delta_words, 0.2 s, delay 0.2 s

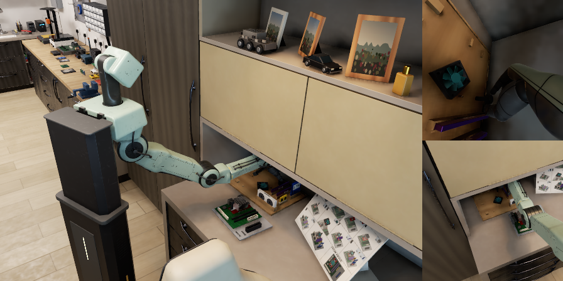R 384 1087 1613, 57 82 5, -8 0 100, 17, tips 20 31 148, 20 82 150, 8 52 89, -13 48 79. Base. Camera 1148, 0 47 88, 100 -1 0

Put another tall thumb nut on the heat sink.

R down 3 close 4t500504500i501496500m499500500r500500500 B500500500
